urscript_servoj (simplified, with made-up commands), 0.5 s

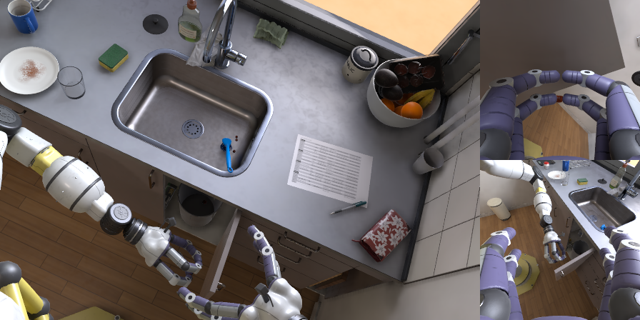R joints 65 23 -42 106 -76 82 -120, 573 61 1035, -20 80 -56, 96 27 4, 202, tips 29 -117 235, 29 116 235, -29 116 235, -29 -116 235. L joints 23 60 -67 124 -18 -8 -150, 561 130 611, 55 -78 -30, -31 -52 79, 3, tips 29 16 208, 29 -13 207, -29 -19 210, -29 19 210. Torso joints 600. Camera 370 -34 2117, 31 29 -90, 88 -45 16
right: servoj([1.1422, 0.4045, -0.7386, 1.8522, -1.3275, 1.4272, -2.1013])
right: rq_move(0)
right: set_thumb([0.029, -0.117, 0.235])
right: set_index([0.029, 0.116, 0.235])
right: set_middle([-0.029, 0.116, 0.235])
right: set_ring([-0.029, -0.116, 0.235])
left: servoj([0.3964, 1.0495, -1.1672, 2.1579, -0.3208, -0.1460, -2.6180])
left: rq_move(251)
left: set_thumb([0.029, 0.016, 0.208])
left: set_index([0.029, -0.013, 0.207])
left: set_middle([-0.029, -0.019, 0.210])
left: set_ring([-0.029, 0.019, 0.210])
set_torso([0.600])

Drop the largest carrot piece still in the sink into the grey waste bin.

right: servoj([1.1438, 0.4036, -0.7383, 1.8509, -1.3261, 1.4283, -2.1010])
left: servoj([0.2977, 0.9834, -1.1301, 2.0736, -0.4357, -0.4322, -2.6644])
left: set_middle([-0.029, -0.013, 0.207])
left: set_ring([-0.029, 0.012, 0.207])
set_torso([0.599])
